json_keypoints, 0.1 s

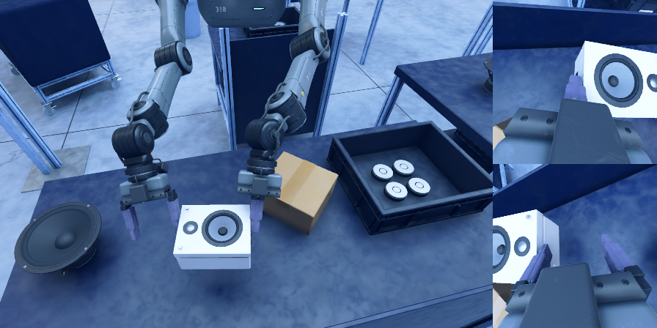R 834 -186 225, 63 19 -75, 11 -98 -15, 91. L 827 40 231, 69 -11 -72, -8 -99 8, 0. Base. Camera 1151 37 788, -68 -2 -73, -1 100 -2
{"right": {"points": [758.4, -208.9, 315.2, 827.7, -131.6, 233.4, 840.1, -240.5, 216.2]}, "left": {"points": [743.7, 53.3, 316.4, 825.8, 30.0, 231.4, 827.3, 49.8, 229.8]}, "base": [0.0, 0.0, 0.000]}

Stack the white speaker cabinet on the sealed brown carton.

{"right": {"points": [741.3, -183.9, 315.9, 811.2, -103.8, 236.3, 824.2, -215.4, 217.0]}, "left": {"points": [733.7, 57.6, 320.4, 815.0, 28.7, 236.5, 817.6, 48.4, 234.5]}, "base": [-0.2, 0.0, 0.000]}
